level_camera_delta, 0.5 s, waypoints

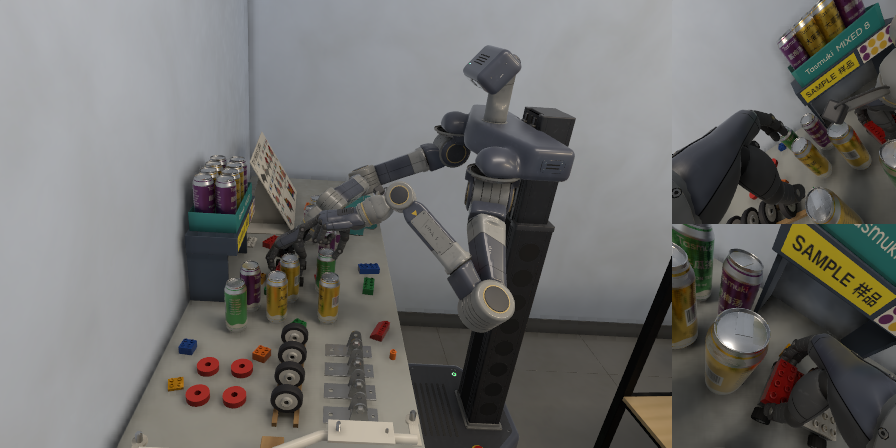R -100 698 1182, -2 99 -13, -100 -2 2, 57, tips 16 9 124, 24 82 125, 6 81 124, -10 43 56, -22 42 50. L -8 537 1025, -37 93 1, 93 37 0, 73, tips 15 -3 124, 24 -91 125, 6 -91 125, -10 -40 66, -21 -39 59. Base. Camera 1568, 3 42 91, 100 -6 0

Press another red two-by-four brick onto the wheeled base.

R501498500500500500485t503541490i498480497m499479496r500500500l501499500 L500501500500500500499t500501500i500500500m500500500r500500500l500500500 B500500500
